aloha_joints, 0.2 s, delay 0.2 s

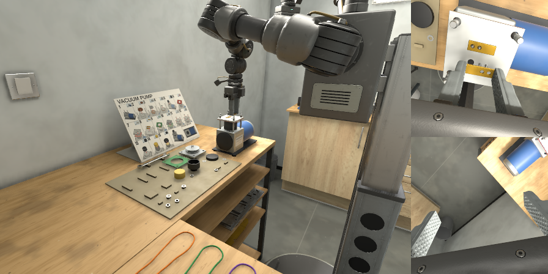R joints 170 37 -125 119 -83 60 -172, 338 -305 531, 0 1 -100, 53 85 1, 110. L joints 107 -8 -110 92 -67 17 8, 462 -49 194, -1 0 -100, -4 -100 0, 35. Torso joints 820. Base. Camera -8 886 444, 53 -78 -34, -83 -56 0
[1.868, -0.145, -1.913, 1.605, -1.176, 0.289, 0.147, 0.32, 2.961, 0.649, -2.187, 2.083, -1.455, 1.052, -3.011, 1.00, 0.820, 0.000, 0.000, 0.000]

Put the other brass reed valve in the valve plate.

[1.857, -0.143, -1.919, 1.606, -1.171, 0.274, 0.152, 0.27, 2.961, 0.652, -2.189, 2.083, -1.456, 1.052, -3.013, 1.00, 0.820, 0.000, 0.000, 0.000]
